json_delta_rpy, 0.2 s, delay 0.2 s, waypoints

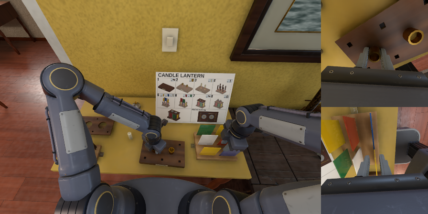R 308 -265 954, 0 0 -100, -100 0 0, 22. L 321 46 841, 0 0 -100, -61 -80 0, 27. Base. Camera 48 3 1528, 62 3 -78, 5 -100 0

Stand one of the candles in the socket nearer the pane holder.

{"right": {"position": {"x": 0.5, "y": -0.4, "z": -0.5}}, "left": {"position": {"x": -0.4, "y": 0.8, "z": 0.4}, "rotation": {"roll": 0.0, "pitch": 0.1, "yaw": -19.4}, "grip": 0.18}, "base": {"forward": -0.8, "left": 0.0, "turn_left": 0.0}}
